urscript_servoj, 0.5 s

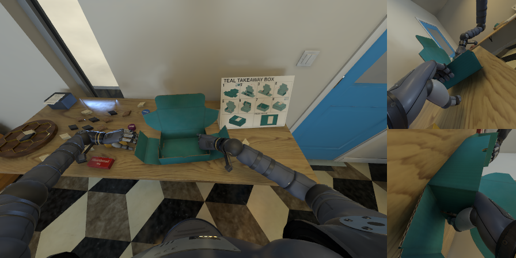R joints 21 40 -47 110 28 -41 -49, 535 -120 28, 75 -13 -65, 9 99 -9, 0, tips 10 37 123, 19 49 124, 5 50 125, -12 51 120, -28 88 110. L joints 45 42 -52 46 143 -89 -109, 529 258 56, 0 -67 -74, 1 74 -67, 50, tips 15 -15 125, 21 -80 125, 4 -79 125, -12 -80 122, -28 -82 109. Torso joints 787. Base. Head -6 49. Camera 123 -7 616, 65 -7 -75, -11 -99 0
servoj([0.3694, 0.6898, -0.8195, 1.9255, 0.4836, -0.7138, -0.8600]) # right
rq_move(255) # right
set_thumb([0.010, 0.037, 0.123]) # right
set_index([0.019, 0.049, 0.124]) # right
set_middle([0.005, 0.050, 0.125]) # right
set_ring([-0.012, 0.051, 0.120]) # right
set_little([-0.028, 0.088, 0.110]) # right
servoj([0.7854, 0.7388, -0.9127, 0.8101, 2.4926, -1.5607, -1.9020]) # left
rq_move(123) # left
set_thumb([0.015, -0.015, 0.125]) # left
set_index([0.021, -0.080, 0.125]) # left
set_middle([0.004, -0.079, 0.125]) # left
set_ring([-0.012, -0.080, 0.122]) # left
set_little([-0.028, -0.082, 0.109]) # left
set_torso([0.787])
set_base([0.000, 0.000, 0.0000])
set_head([-0.1079, 0.8565])

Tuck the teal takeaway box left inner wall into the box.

servoj([0.3775, 0.6825, -0.8324, 1.8815, 0.4992, -0.6993, -0.8748]) # right
set_thumb([0.019, 0.069, 0.108]) # right
set_index([0.020, 0.034, 0.117]) # right
set_middle([0.005, 0.042, 0.121]) # right
set_ring([-0.012, 0.050, 0.120]) # right
servoj([0.7541, 0.7430, -0.8807, 1.0526, 2.4830, -1.3905, -1.7591]) # left
set_little([-0.028, -0.083, 0.109]) # left
set_base([0.000, 0.000, 0.0006])
